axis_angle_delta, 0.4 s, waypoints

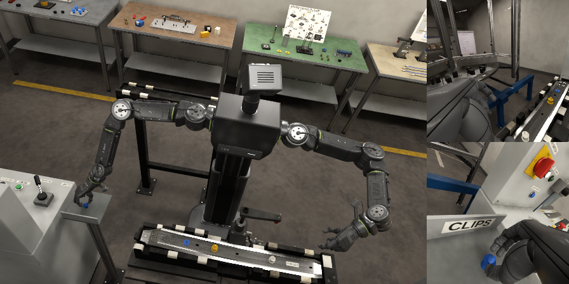R 345 -657 32, 14 0 -99, 57 -82 8, 20, tips 13 23 104, 20 55 106, 5 56 106, -8 34 56, -18 33 50. L 458 328 343, -14 -64 -76, -90 40 -17, 41, tips 13 -3 98, 13 -76 99, 5 -37 62, -8 -33 55, -18 -33 50. Base. Camera 978 -84 1287, -68 -3 -73, -16 98 11

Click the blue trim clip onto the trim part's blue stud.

right position: 0.0 0.1 -0.4; rotation: -0.65 0.43 -0.63 0.2; gripper: 1.6; thumb: 0.0 0.1 0.1; index: 0.0 -0.4 0.0; middle: 0.0 -0.4 0.0; ring: 0.0 0.0 0.0; little: 0.0 0.0 0.0
left position: 0.0 0.0 0.0; gripper: 4.0; thumb: 0.0 0.0 0.0; index: 0.1 0.0 0.0; middle: 0.0 0.0 0.0; ring: 0.0 0.0 -0.1; little: 0.0 0.0 0.0
base: 0.0 0.0 0.0
